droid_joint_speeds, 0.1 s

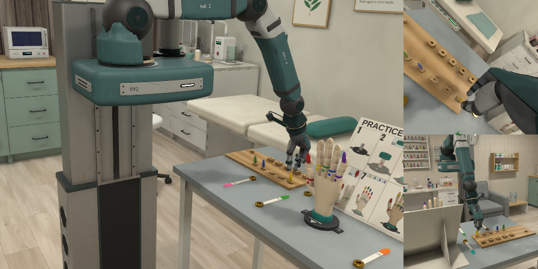R joints -89 76 75 7 0, 52 598 73, 0 -27 -96, 0 96 -27, 7, tips 15 31 124, 15 63 125, 6 43 74. Torso joints 870. Base. Camera 943 -368 587, -79 52 -31, 54 84 5

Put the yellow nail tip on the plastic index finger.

[-0.01, 0.21, -0.22, 0.02, 0.01, 0.93, 0.000, 0.000, 0.000, 0.000, 0.000, 0.000, 0.000, 0.000, 0.000, 0.000, 0.000, 0.000, 0.00]
